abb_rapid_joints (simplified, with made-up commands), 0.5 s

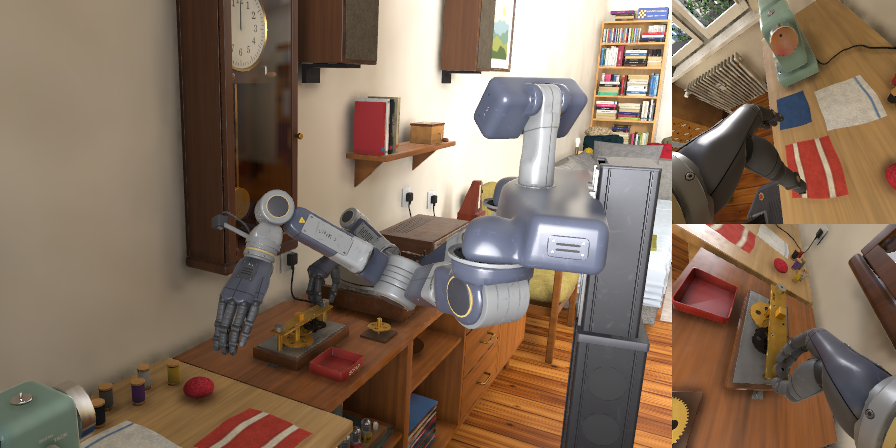R joints 14 59 38 53 5 -108 -91, 576 -361 100, 0 0 -100, 53 85 0, 23, tips 15 27 124, 24 65 126, 5 65 125, -10 42 56, -22 42 51. L joints -46 77 56 81 -95 -100 59, 533 210 249, 12 -11 -99, 3 -99 11, 96, tips 15 12 123, 21 -106 124, 4 -106 125, -13 -107 122, -28 -104 102. Torso joints 517. Base. Camera -1 1128 709, 34 -91 -24, -94 -35 2
T_ROB_R: MoveAbsJ [13.6,59.4,38.1,53.2,5.4,-108.1,-91.1], v10, fine, tool0;
T_ROB_R: g_MoveTo 23.2;
T_ROB_R: Set_thumb [14.6,26.7,124.0];
T_ROB_R: Set_index [24.0,65.1,125.7];
T_ROB_R: Set_middle [5.3,64.7,125.2];
T_ROB_R: Set_ring [-9.7,41.6,56.1];
T_ROB_R: Set_little [-21.8,41.7,50.6];
T_ROB_L: MoveAbsJ [-45.7,76.7,56.0,81.3,-94.7,-100.0,59.2], v10, fine, tool0;
T_ROB_L: g_MoveTo 96.0;
T_ROB_L: Set_thumb [15.0,12.0,123.1];
T_ROB_L: Set_index [21.1,-105.7,124.2];
T_ROB_L: Set_middle [4.0,-106.2,125.3];
T_ROB_L: Set_ring [-12.6,-106.9,121.5];
T_ROB_L: Set_little [-28.2,-104.4,102.2];
Set_torso [517.5];
Set_base [0.0,0.0,0.0];

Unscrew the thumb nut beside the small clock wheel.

T_ROB_R: MoveAbsJ [13.5,59.4,38.1,53.1,5.2,-108.0,-90.8], v10, fine, tool0;
T_ROB_R: g_MoveTo 43.9;
T_ROB_R: Set_thumb [14.6,16.7,124.0];
T_ROB_R: Set_index [24.0,77.1,125.7];
T_ROB_R: Set_middle [6.3,76.6,125.3];
T_ROB_R: Set_ring [-9.7,40.6,63.6];
T_ROB_R: Set_little [-22.0,39.9,55.7];
T_ROB_L: MoveAbsJ [-45.6,76.7,56.0,81.2,-94.6,-100.0,59.2], v10, fine, tool0;
Set_base [0.2,0.1,0.0];
